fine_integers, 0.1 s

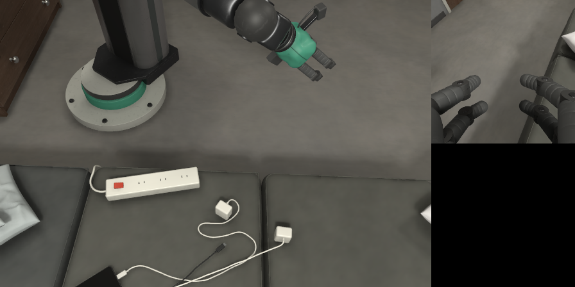R 46 921 355, -67 29 -68, 45 89 -7, 47, tips 18 -34 146, 18 28 146, -18 28 146, -18 -28 146. Camera 666 1104 893, -46 -34 -82, -60 80 0
4650,92106,35458,-5712,-22543,-1600,4679,1842,-3444,14615,1842,2834,14576,-1842,2834,14576,-1842,-2832,14576

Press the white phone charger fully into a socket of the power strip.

10342,90517,36698,-7737,-21362,-3249,3820,1842,-3151,14597,1842,2838,14587,-1842,2839,14587,-1842,-2836,14586
